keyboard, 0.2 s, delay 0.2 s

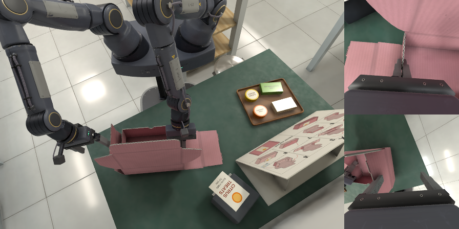R -345 751 289, 27 96 2, -96 27 -8, 104. L -32 861 298, 0 83 -56, -100 -6 -8, 3. Base. Camera 886, -7 87 48, 100 8 0

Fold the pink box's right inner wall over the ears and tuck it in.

R> d25 f9 w3 j5 L> x3
